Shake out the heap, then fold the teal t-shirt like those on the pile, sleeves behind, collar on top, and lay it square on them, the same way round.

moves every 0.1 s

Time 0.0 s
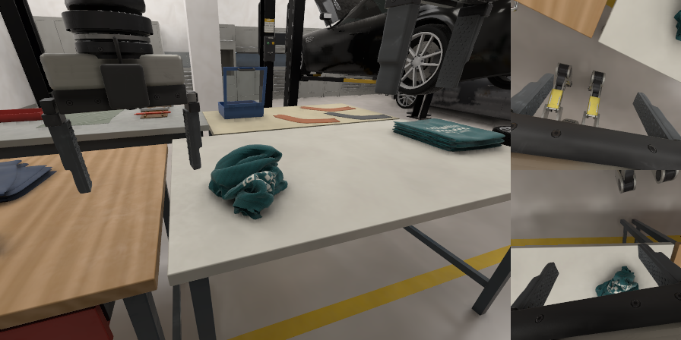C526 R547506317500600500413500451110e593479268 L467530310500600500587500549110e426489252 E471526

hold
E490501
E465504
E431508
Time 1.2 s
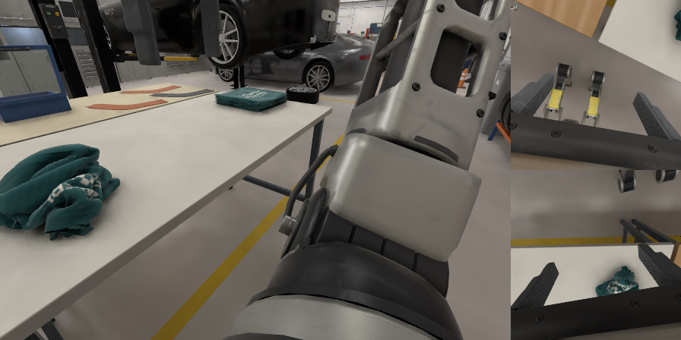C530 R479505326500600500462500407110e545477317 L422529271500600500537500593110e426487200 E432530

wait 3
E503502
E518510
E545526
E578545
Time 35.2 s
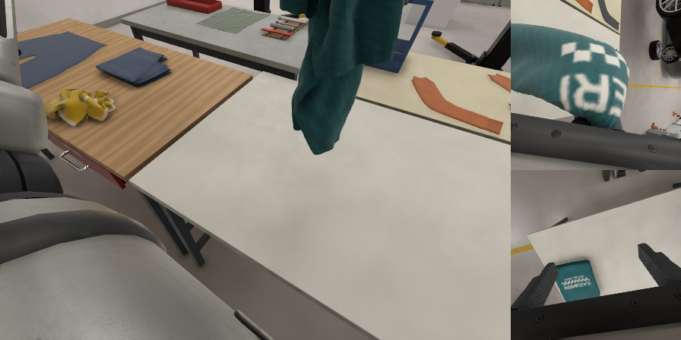C550 R603497228500600500418500558110e579469165 L529478346577563505555437445008e436493327 E535550

L525464496500500490500
L525465496500500490500
L525466496501500490500
L525467496501500490500
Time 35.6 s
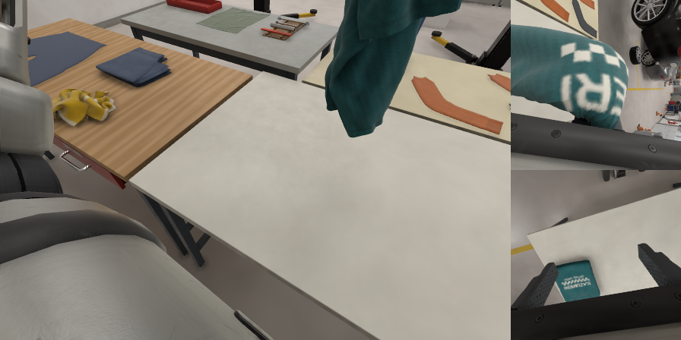C550 R603497228500600500418500558110e579469165 L540463344585552505546431445008e445488326 E535550

L525467496501500490500
L525468496501500490500e519487493
L525468495501500490500
L524469495501500490500
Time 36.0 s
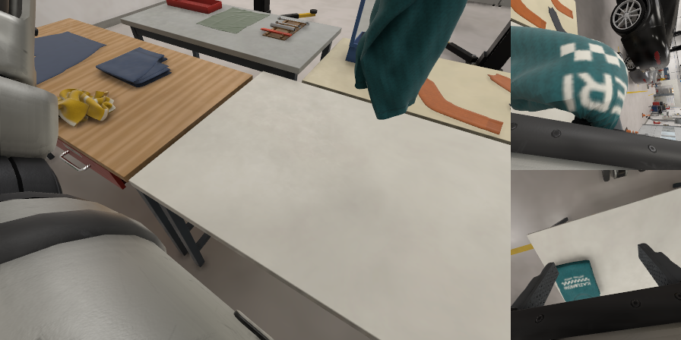C550 R603497228500600500418500558110e579469165 L551449342591540506536425444008e455482323 E535550

L524471496500500490500
L523474497500500490500
L514483498
L505494499
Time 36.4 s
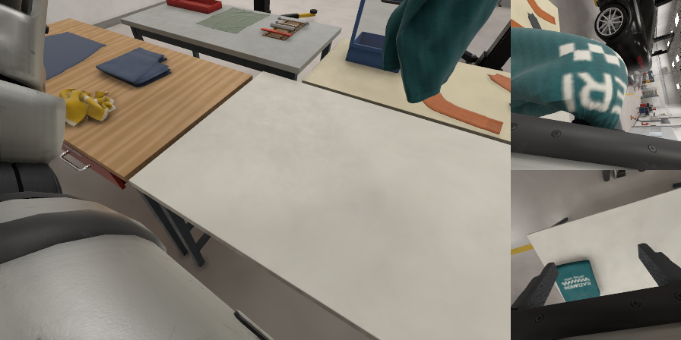C550 R603497228500600500418500558110e579469165 L559441341595531506529422444008e463479320 E535550

hold
hold
L499500501500500499500
hold
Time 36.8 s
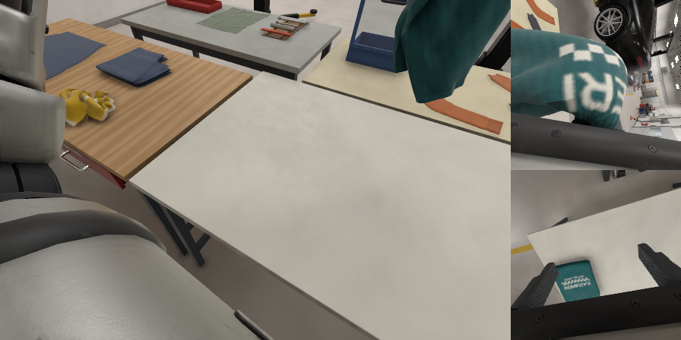C550 R603497228500600500418500558110e579469165 L559441341595530506528422444008e463479320 E535550

hold
hold
E487486
E460459
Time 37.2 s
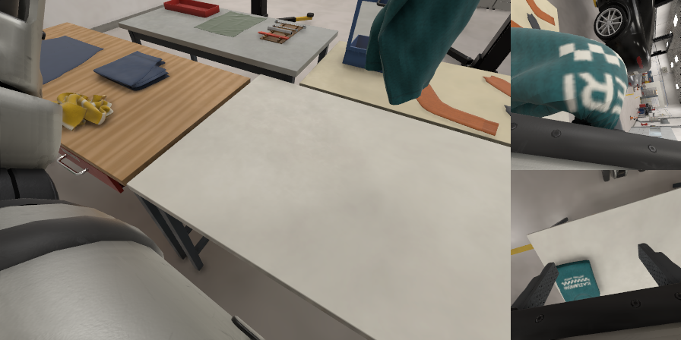C548 R603497230500600500417500555110e581470167 L556441342595530508530422445008e461480319 E533548

E430428
E411408
E412408
E433430
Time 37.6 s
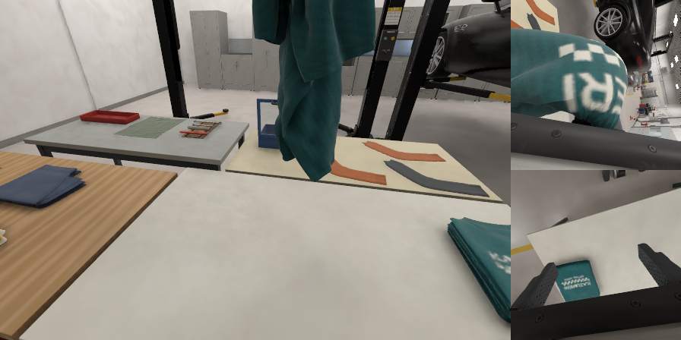C528 R596506262500600500403500523110e598478195 L513450351586530541547422458008e432488296 E513527

hold
hold
hold
hold
